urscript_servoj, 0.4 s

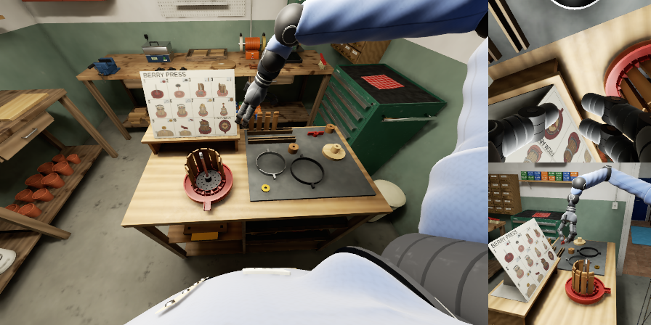R joints 116 46 -111 117 -57 12 17, 729 -127 1110, 15 34 -93, -85 52 5, 23, tips 0 -23 177, 15 22 178, -15 22 178. Torso joints 727. Base. Head -10 50. Camera 132 -21 1539, 63 -11 -77, -18 -98 0
servoj([2.0285, 0.7948, -1.9431, 2.0454, -1.0017, 0.2146, 0.2926])
rq_move(217)
set_thumb([0.000, -0.023, 0.177])
set_index([0.015, 0.022, 0.178])
set_middle([-0.015, 0.022, 0.178])
set_torso([0.727])
set_base([0.000, 0.000, 0.0000])
set_head([-0.1817, 0.8698])

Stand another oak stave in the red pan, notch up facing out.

servoj([2.0295, 0.8453, -2.0175, 1.8214, -1.0243, 0.3856, -0.1603])
rq_move(216)
set_base([0.000, 0.000, 0.0001])
